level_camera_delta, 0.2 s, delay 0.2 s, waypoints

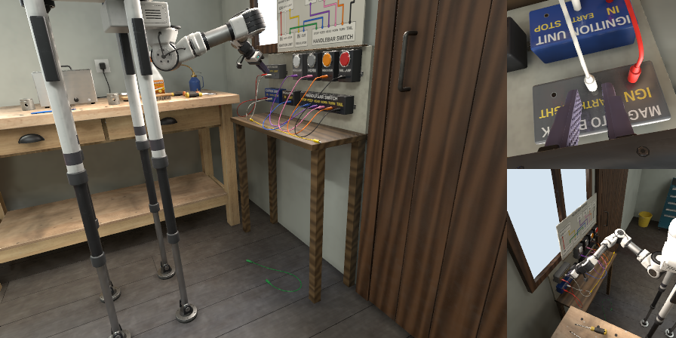R 65 51 1758, 63 69 35, -48 -1 88, 24. Base. Camera 1061, -2 33 94, 100 5 0

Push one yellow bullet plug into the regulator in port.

R478504476499469502500 B499500500
